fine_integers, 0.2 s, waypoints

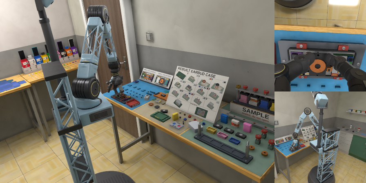R 384 400 54, 0 0 -100, -24 97 0, 18, tips 0 -23 176, 30 118 161, 0 18 178, -30 116 164. Camera -138 -1312 851, 34 85 -41, 90 -42 -12
38386,40048,5397,3742,-31174,51,1779,0,-2297,17597,3034,11832,16142,0,1812,17838,-3034,11590,16446

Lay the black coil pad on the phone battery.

38442,40058,5046,3613,-31193,47,1352,0,-2148,17589,3034,11839,16133,0,1525,17829,-3034,12122,15938
